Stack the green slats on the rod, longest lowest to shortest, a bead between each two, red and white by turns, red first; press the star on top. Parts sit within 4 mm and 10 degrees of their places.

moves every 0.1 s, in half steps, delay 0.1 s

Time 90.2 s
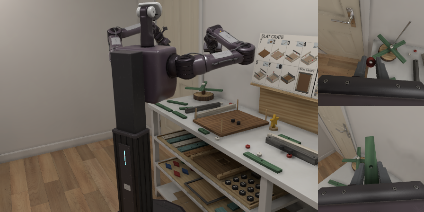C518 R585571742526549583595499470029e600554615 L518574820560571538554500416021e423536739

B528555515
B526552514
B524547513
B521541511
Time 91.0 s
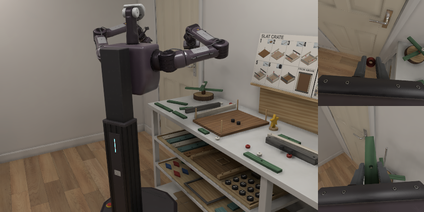C518 R558570786521549585597499477029e581554662 L485574859557571542560500420021e395536773

R503498490
hold
hold
hold
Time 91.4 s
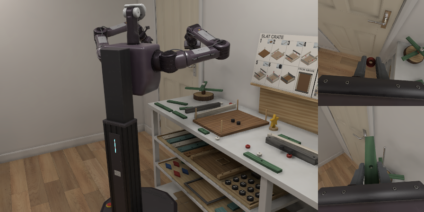C518 R559570784520548585597500477029e581554662 L487573857557571542559500420021e395536773

hold
hold
hold
hold
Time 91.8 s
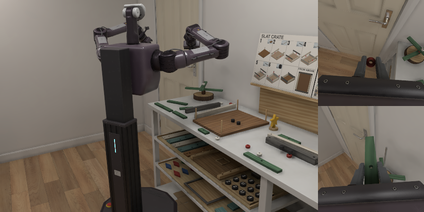C518 R558570785520549585597500477029e581554662 L486573858557571542560500420021e395536774

R506502506
R514506520
R528512536
R540516550
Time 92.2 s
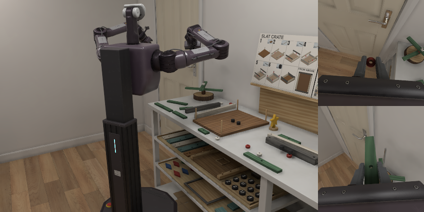C518 R561571788520549585597500477029e580555663 L486573858557571542560500420021e395536774

R544518557
R543518554
R530510540
R518504522
